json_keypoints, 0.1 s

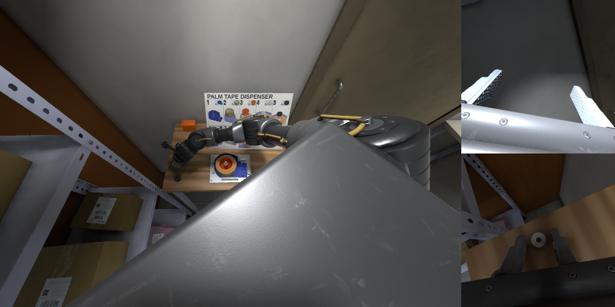R 571 -4 25, 42 39 -82, 69 -73 0, 40. L 425 -267 1018, 45 -89 -2, -72 -35 -60, 110. Base. Head -36 60. Camera 104 -40 749, 41 -29 -87, -59 -81 0
{"right": {"points": [520.8, -51.7, 122.7, 550.9, 17.4, 24.7, 591.8, -26.0, 24.8]}, "left": {"points": [371.3, -160.2, 1020.1, 378.5, -290.2, 979.1, 472.0, -244.6, 1057.1]}, "base": [0.0, 0.0, 0.000], "head": [-0.627, 1.046]}

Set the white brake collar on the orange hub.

{"right": {"points": [523.5, -48.4, 115.3, 553.2, 20.9, 17.3, 594.4, -22.3, 17.5]}, "left": {"points": [371.6, -160.0, 1020.0, 378.8, -290.0, 979.1, 472.3, -244.3, 1057.1]}}
